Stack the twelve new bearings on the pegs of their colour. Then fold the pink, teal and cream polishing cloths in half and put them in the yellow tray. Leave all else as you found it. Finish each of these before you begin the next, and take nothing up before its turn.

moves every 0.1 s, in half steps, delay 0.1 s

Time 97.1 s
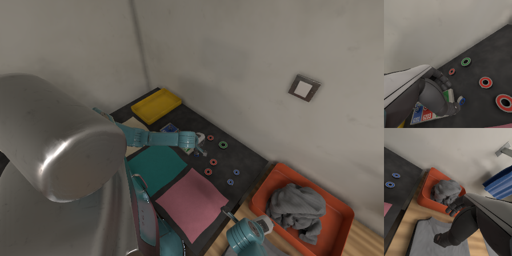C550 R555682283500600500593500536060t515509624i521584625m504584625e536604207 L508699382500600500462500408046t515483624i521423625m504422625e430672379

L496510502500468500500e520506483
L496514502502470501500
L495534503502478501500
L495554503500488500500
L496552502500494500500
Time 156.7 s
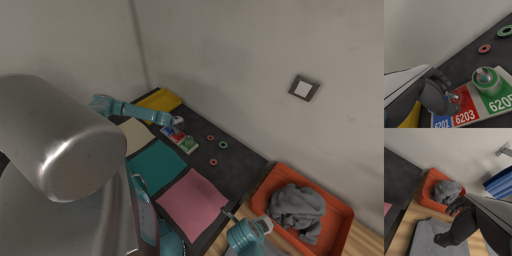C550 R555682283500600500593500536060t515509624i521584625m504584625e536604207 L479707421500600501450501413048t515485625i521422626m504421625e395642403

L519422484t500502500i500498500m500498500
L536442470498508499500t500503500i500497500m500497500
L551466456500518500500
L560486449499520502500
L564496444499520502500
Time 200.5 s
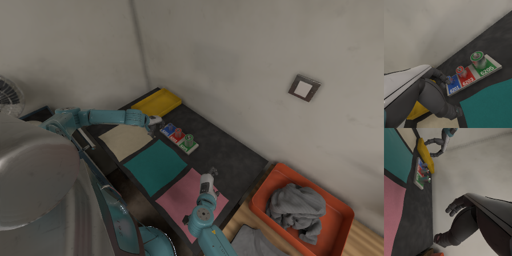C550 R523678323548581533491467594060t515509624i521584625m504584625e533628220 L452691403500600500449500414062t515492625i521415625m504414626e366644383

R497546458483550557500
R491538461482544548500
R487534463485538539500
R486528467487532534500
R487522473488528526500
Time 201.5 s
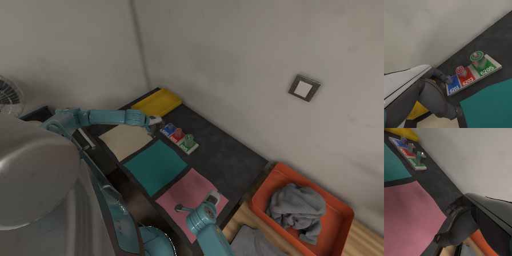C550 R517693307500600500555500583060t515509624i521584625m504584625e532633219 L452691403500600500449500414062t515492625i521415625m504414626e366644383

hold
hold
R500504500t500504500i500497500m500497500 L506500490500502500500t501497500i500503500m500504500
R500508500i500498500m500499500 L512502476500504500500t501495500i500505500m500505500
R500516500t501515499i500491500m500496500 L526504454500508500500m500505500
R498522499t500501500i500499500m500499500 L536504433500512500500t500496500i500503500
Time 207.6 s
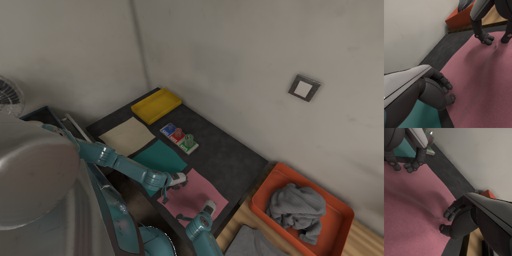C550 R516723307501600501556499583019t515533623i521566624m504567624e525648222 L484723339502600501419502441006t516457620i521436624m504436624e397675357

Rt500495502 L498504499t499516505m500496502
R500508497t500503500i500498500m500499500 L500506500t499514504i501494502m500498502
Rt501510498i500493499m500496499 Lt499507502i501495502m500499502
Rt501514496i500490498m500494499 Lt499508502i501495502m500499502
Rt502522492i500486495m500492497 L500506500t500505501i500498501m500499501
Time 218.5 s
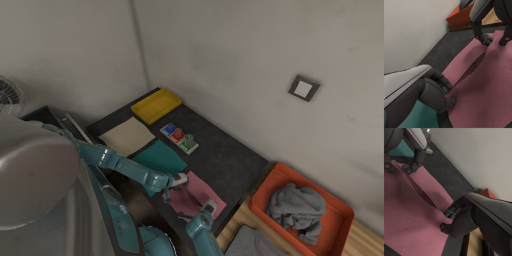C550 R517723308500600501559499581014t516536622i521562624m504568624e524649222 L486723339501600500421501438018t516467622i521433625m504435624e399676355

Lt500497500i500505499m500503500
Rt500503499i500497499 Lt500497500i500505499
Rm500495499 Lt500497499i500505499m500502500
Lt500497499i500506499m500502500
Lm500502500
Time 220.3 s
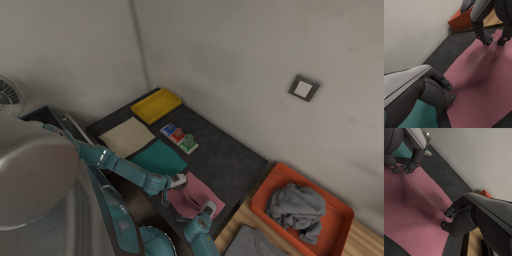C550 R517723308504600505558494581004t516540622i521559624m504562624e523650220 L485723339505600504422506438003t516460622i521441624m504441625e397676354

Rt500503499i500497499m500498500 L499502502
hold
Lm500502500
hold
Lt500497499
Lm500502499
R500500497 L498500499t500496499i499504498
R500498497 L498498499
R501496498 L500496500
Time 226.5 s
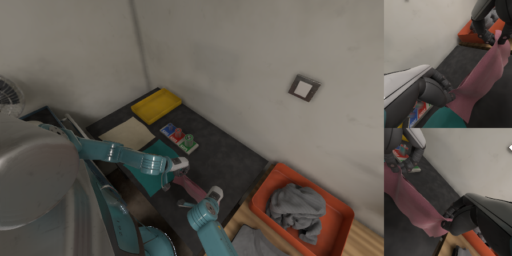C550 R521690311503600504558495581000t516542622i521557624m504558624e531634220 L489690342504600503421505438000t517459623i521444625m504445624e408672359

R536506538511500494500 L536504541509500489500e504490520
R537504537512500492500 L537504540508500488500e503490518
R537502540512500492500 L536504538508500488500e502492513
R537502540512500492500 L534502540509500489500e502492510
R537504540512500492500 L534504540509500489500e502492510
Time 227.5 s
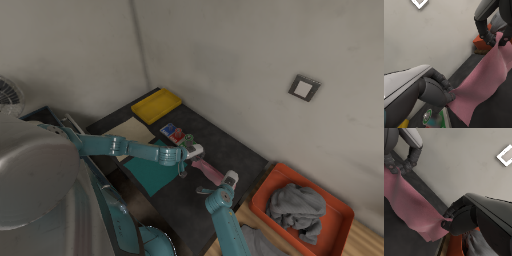C550 R542692333518596524556471578000t516542622i521557624m504558624e529639230 L509692364523596518425529441000t517459623i521444625m504445624e411668365

R536504538511500494500 L536504541508500488500
R537506537512500492500 L536506538509500489500
R532514533513500490500 L529516533510500488500
R523528525512500492500 L522528524510500488500
R511536509511500494500 L509536508508500491500e494508492
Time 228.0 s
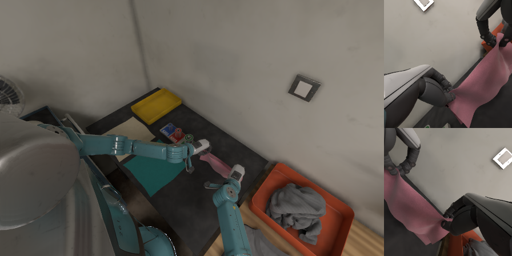C550 R552696343525591534553458574000t516542622i521557624m504558624e525645238 L519696375533591527429543444000t517459623i521444625m504445624e413667364

R497538495508500494500 L497538495505500494500
R494528492 L492528493502500494500
R494518495e494512498 L494518495501500496500
R497508497501502498500e497504500 L498510499501500498500
hold
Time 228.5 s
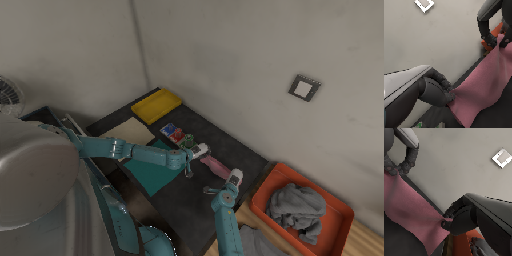C550 R551702342527589537552454572000t516542622i521557624m504558624e522650237 L518702374537588529431547445000t517459623i521444625m504445624e411669362

hold
hold
hold
hold
hold
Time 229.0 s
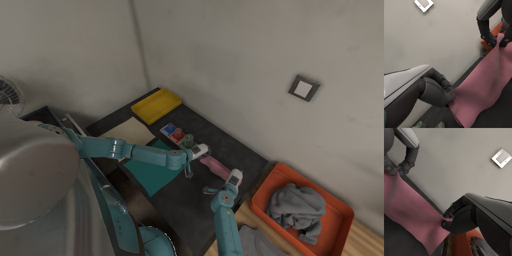C550 R551702342528588538552453571000t516542622i521557624m504558624e522650237 L518702374537588529431547445000t517459623i521444625m504445624e411669362

hold
R497502497 L495502496
R492506493503498500500 L491504492501500498500
R486510485 L486508485
R480514480504500498500 L481514479503500497500
R477518478 L477516478503500497500
R477520478503500497500 L476518476503500497500
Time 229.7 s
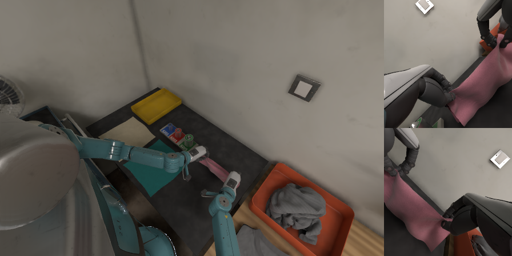C550 R548704340528587539551452571000t516542622i521557624m504558624e520653233 L516704371538587530431548446000t517459623i521444625m504445624e409671360

R480518477504500495500 L478520476504500495500
R481520479505500497500 L480522477
R481522479504500498500 L480520477503500497500
R480522477504500498500e487516481 L481520479503500497500
R480522477503500497500 L480522477503500497500e484508491
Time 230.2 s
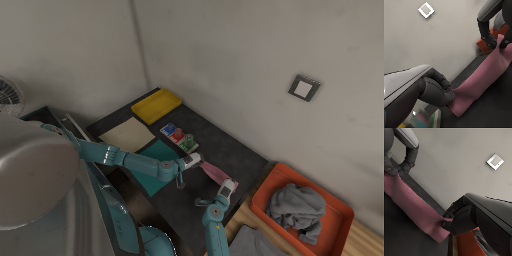C550 R543709334530585542550448569000t516542622i521557624m504558624e516659227 L510709365541585532433552447000t517459623i521444625m504445624e403674357

R479522479503500497500 L480522477503500497500
R481522479504500498500 L480520480503500497500
R480520477504500498500 L480520477503500497500
R477520478503500497500 L480520477503500497500
R479520479503500497500 L480520477503500497500
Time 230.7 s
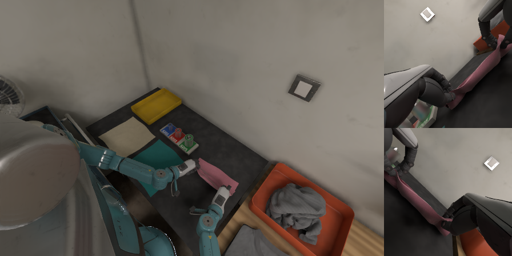C550 R537715328532583545549445567000t516542622i521557624m504558624e512663221 L504715359543583534434555449000t517459623i521444625m504445624e398677353

R480518477 L479518479
R478516476 L478518476501500498500
R478514476 L477516475
R480514477e492504482 L478514476
R483510483501500498500e495500488 L483508483
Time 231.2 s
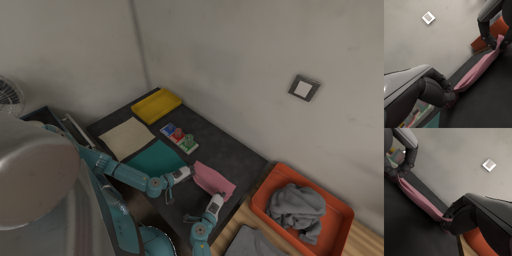C550 R531719322533582546548443567000t516542622i521557624m504558624e508666216 L498719353545582535435557449000t517459623i521444625m504445624e393679349

R489506488 L491506489
L495502496
R498502499 L498502499
L500500500
hold
hold
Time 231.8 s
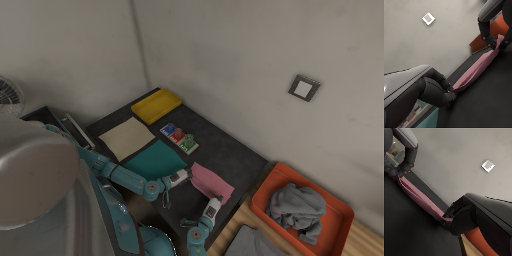C550 R529721320534582547548442566000t516542622i521557624m504558624e507667214 L496721351545582535435557449000t517459623i521444625m504445624e392679348

R500496500t500503499i499496499
R500494500t500498500i500499500m500501500
R501492498t500488502i500508501m500508501
R500492497t500481502i500515501m500514501
R498494499
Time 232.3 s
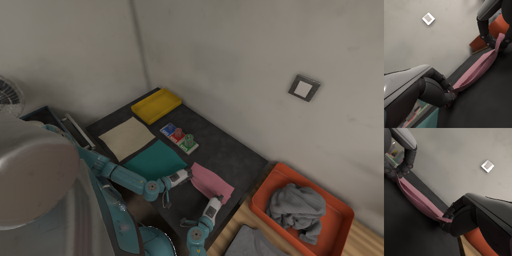C550 R529720319534582546548442566011t515536624i521561625m504562625e507666214 L496721351545582535435557449000t517459623i521444625m504445624e392679348

hold
Rm500502500
hold
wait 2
R497494497
R492488493
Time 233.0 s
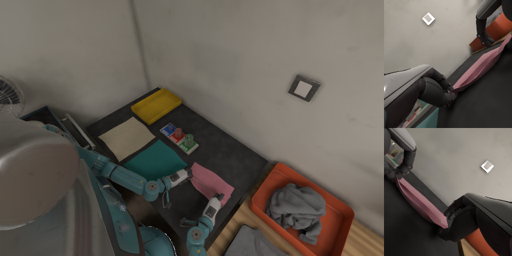C550 R529719319534582547548442566034t515522625i521572626m504572625e507666213 L496721351545582535435557449000t517459623i521444625m504445624e392679348

R489476488499500502500
R488462487497502503500
R499454502493504505500
R511458518489506509500
R524472531489506509500
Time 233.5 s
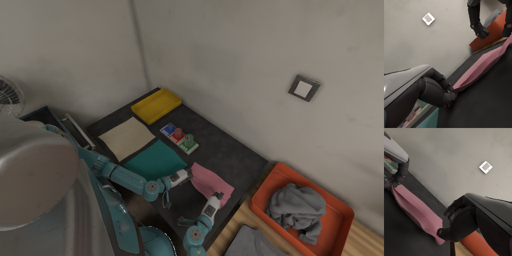C550 R527710318532584543551446567034t515522625i521572626m504572625e510663211 L496721351545582535435557449000t517459623i521444625m504445624e392679348

R528488538491506508500e525484545
R531500540492504506500
R534504540493504505500
R534504540493504505500
R533504541493504505500
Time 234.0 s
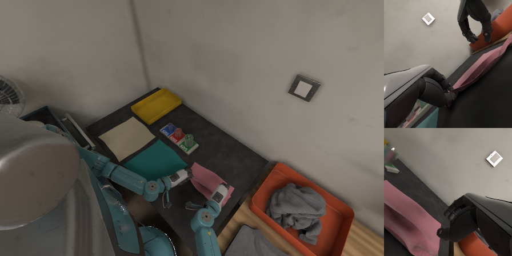C550 R535709328528589535557455569034t515522625i521572626m504572625e515660222 L496721351545582535435557449000t517459623i521444625m504445624e392679348

R533506541495504503500
R534506540496506505500
R534506540495506506500
R534506540493504505500e504482554
R534506540495504503500e503480555
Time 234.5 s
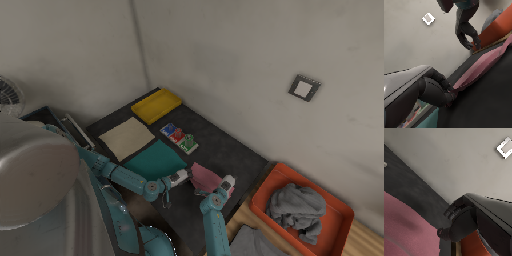C550 R544711338525592529562462568034t515522625i521572626m504572625e516658235 L496721351545582535435557449000t517459623i521444625m504445624e392679348

R531508537495504503500
R524520531496504505500
R516532519
R508532509
R503522503
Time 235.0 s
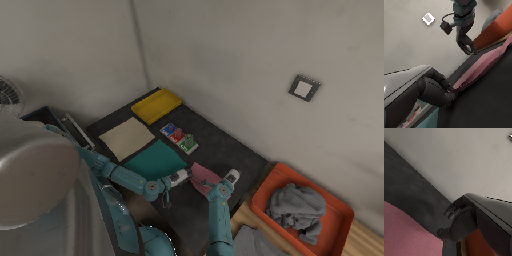C550 R551716346523594525565466568034t515522625i521572626m504572625e514655248 L496721351545582535435557449000t517459623i521444625m504445624e392679348

R500510500500500500500
hold
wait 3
R500502500
R500508500
R500510500
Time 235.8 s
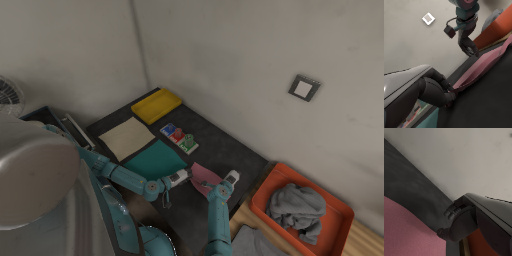C550 R551719346523594525565466568034t515522625i521572626m504572625e513656250 L496721351545582535435557449000t517459623i521444625m504445624e392679348

R500508500
R499506502
R500506500
R500504500
R500504500
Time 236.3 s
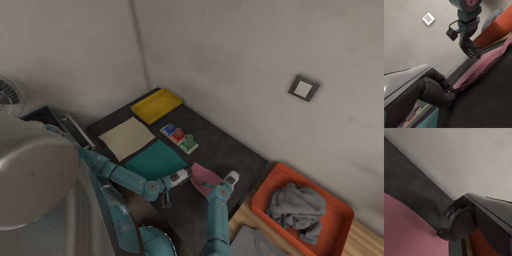C550 R551720346523594525565466568034t515522625i521572626m504572625e512657251 L496721351545582535435557449000t517459623i521444625m504445624e392679348

R500504500
R500500500
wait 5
R498500499
R498500496
R495502493
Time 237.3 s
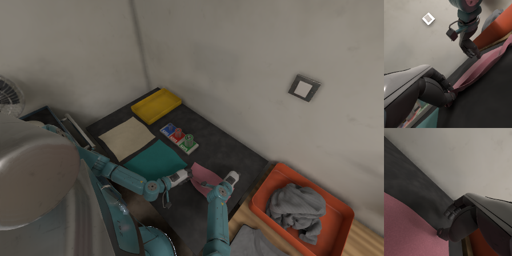C550 R551720346523594525565466568034t515522624i521572626m504572625e511657251 L496721351545582535435557449000t517459623i521444625m504445624e392679348

R492502491
R489500491
R489500491
R491500489t500498500
R491500489
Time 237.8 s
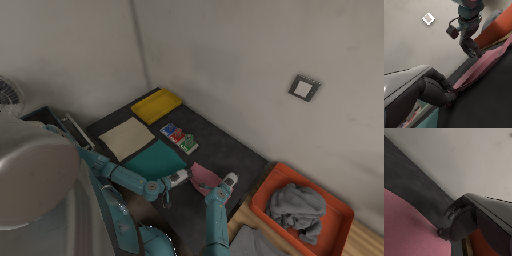C550 R548721344523594525565466568033t515523624i521572626m504572625e512658247 L496721351545582535435557449000t517459623i521444625m504445624e392679348

R491500489
R492502491
R495502493
R497500497t499499500
R498500499t499498500
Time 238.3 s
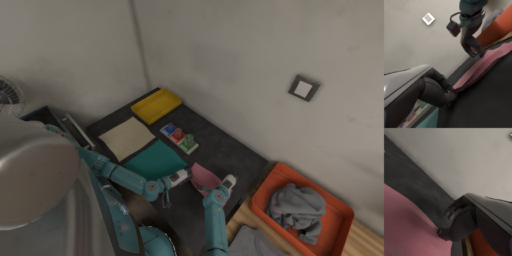C550 R546721342523594525565466568033t515523624i521572626m504572625e512659244 L496721351545582535435557449000t517459623i521444625m504445624e392679348

hold
hold
hold
R500490500
R497482497
R485478490
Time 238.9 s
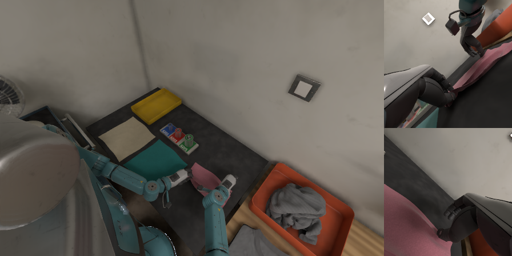C550 R546719341523594525565466568035t515522624i521572626m504572625e513659243 L496721351545582535435557449000t517459623i521444625m504445624e392679348

R471480478t500501500
R459488470
R455496467e502510464
R456504468e498510469
R461512472498500499500e492512475
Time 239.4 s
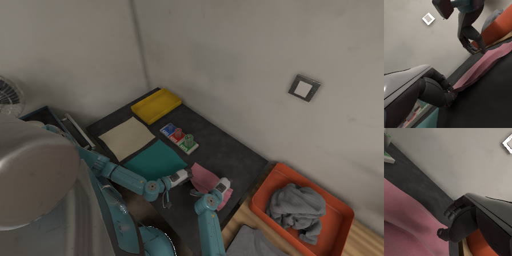C550 R537716335523594525565466568034t515522624i521572626m504572625e514660236 L496721351545582535435557449000t517459623i521444625m504445624e392679348

R476520482
R490522494
R499516502
R500508500
R494502495
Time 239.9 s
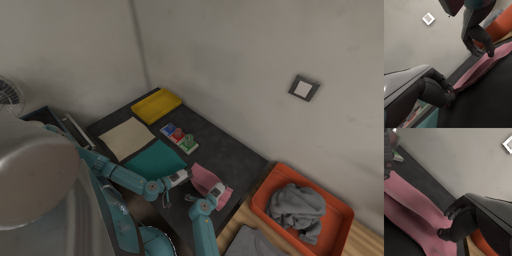C550 R533720332524594524565466568034t515523624i521572626m504572625e511663233 L496721351545582535435557449000t517459623i521444625m504445624e392679348

R489502488
R488502487
R488500487
R488500487
R489500485
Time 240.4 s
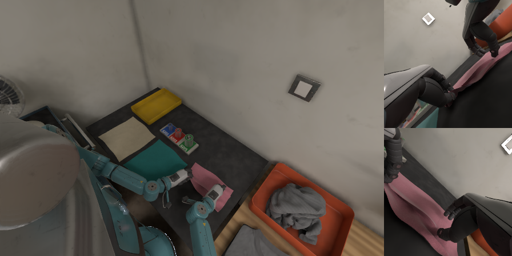C550 R530720329524594524565466568033t515523624i521572626m504572625e511664230 L496721351545582535435557449000t517459623i521444625m504445624e392679348

R488500487
R488500487
R488500487
R489500485
hold
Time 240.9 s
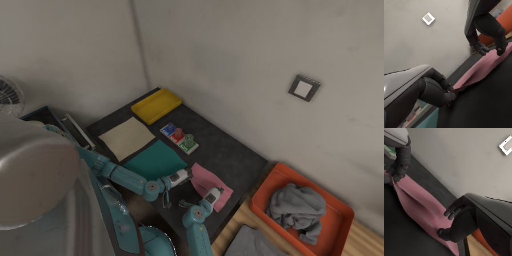C550 R526720325524594524565466568033t515523624i521572626m504572625e510665226 L496721351545582535435557449000t517459623i521444625m504445624e392679348

R497500497
hold
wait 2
R500492500
R503482503e511490502
R515478510e516486509
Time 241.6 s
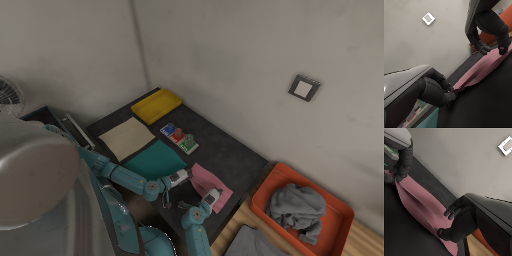C550 R526719324524594524565466568033t515523624i521572626m504572625e511664225 L496721351545582535435557449000t517459623i521444625m504445624e392679348

R528484519e514486517
R536498526
R533510526
R520518517
R506520505
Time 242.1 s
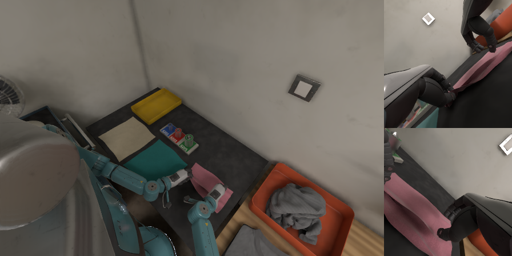C550 R533718329524594524565466568033t515523624i521572626m504572625e513662230 L496721351545582535435557449000t517459623i521444625m504445624e392679348

R500516500
R500508497
R495504493
R491502489
R489502488t500498501
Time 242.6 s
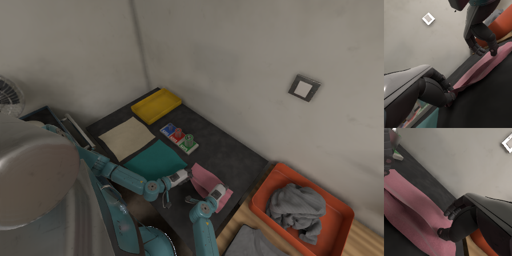C550 R533721330524594524565466568032t515524624i521572626m504572625e511663231 L496721351545582535435557449000t517459623i521444625m504445624e392679348

R488502487t500497501
R488502487
R488502487t500496501
R488502487t500495501
R488502487
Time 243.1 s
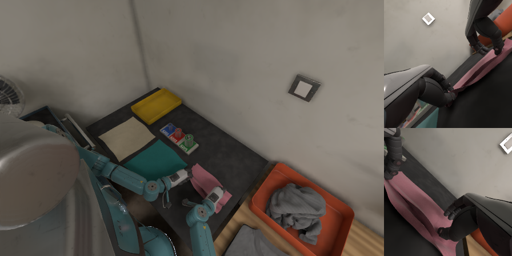C550 R530721326524594525565466568032t515525624i521572626m504572625e511664227 L496721351545582535435557449000t517459623i521444625m504445624e392679348

R488502487t500495500e502498489
R489502488
R494502492t500495500
hold
hold
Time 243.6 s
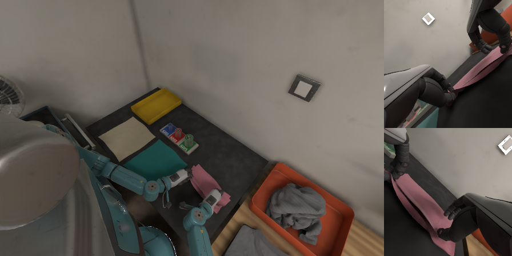C550 R527721324524594525565466568034t515523624i521572626m504572625e511664225 L496721351545582535435557449000t517459623i521444625m504445624e392679348

hold
Rt500495501
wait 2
R503502503
R505504507t499495500
R506504508
R509504508
R511504509t500499501
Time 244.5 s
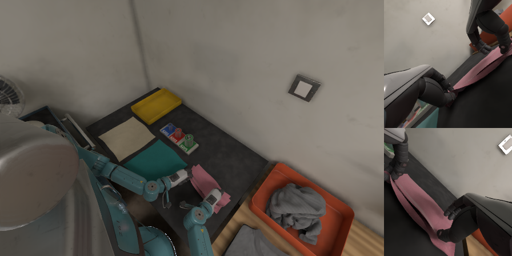C550 R528720324524594524565466568037t514519624i521572626m504572625e511664226 L496721351545582535435557449000t517459623i521444625m504445624e392679348

R511506509t501501501
R511506509t501503500
Rt501505500
R506502505t501505500 L502498501t499498499i499502499m500499500
R505496504t501505500 L500494500t499503500i500499500m500497500
